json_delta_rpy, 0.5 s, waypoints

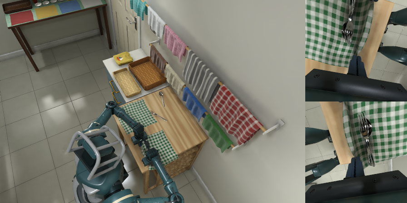R 343 -19 50, -2 9 -100, 100 1 -2, 2. L 347 136 50, 0 -9 -100, -100 1 0, 2. Base. Camera 72 -460 1510, 30 50 -81, 88 -48 3

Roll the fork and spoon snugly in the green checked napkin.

{"right": {"position": {"x": 27.2, "y": -0.5, "z": 13.8}, "rotation": {"roll": -0.2, "pitch": 11.3, "yaw": -0.6}, "grip": 0.03}, "left": {"position": {"x": 27.1, "y": 1.6, "z": 16.3}, "rotation": {"roll": -0.2, "pitch": 11.3, "yaw": 0.0}, "grip": 0.03}, "base": {"forward": 0.2, "left": 0.1, "turn_left": 0.0}}
